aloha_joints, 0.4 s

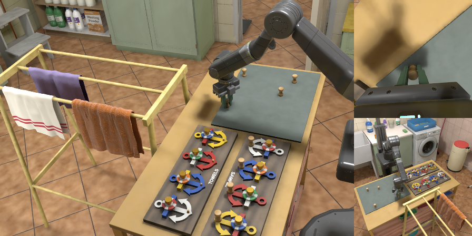R joints 8 63 64 0 52 27, 666 -151 24, 0 0 -100, -57 -82 0, 22. Torso joints 537. Base. Camera 179 1142 1109, 39 -67 -64, -90 -41 -12
[0.138, 1.104, 1.117, -0.004, 0.915, 0.469, 0.20, 0.537, 0.000, 0.000, 0.000]

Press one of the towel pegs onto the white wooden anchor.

[0.136, 1.072, 1.122, -0.004, 0.942, 0.470, 0.11, 0.538, 0.000, 0.000, 0.000]
